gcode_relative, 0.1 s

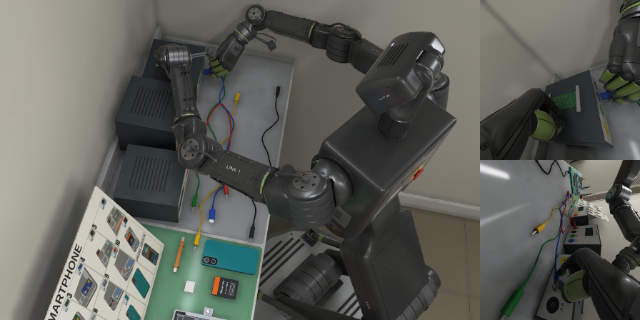R 639 -78 47, 52 40 -75, -59 81 3, 0, tips 14 40 122, 16 65 125, 7 45 63, -10 43 56, -22 42 51. L 680 43 94, 6 -5 -100, -89 45 -8, 0, tips 13 -45 121, 17 -53 123, 7 -45 63, -10 -43 56, -22 -42 51. Base. Camera -184 754 1345, 34 -43 -84, -70 -71 8

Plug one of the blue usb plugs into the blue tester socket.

T1 G91 G1 X0.4 Y-0.1 Z-0.1 A0.0 B0.0 C-0.2 S0.0
T2 M100 (thumb) 0.5 -1.0 -0.5
T2 M100 (index) 0.5 1.8 -1.0
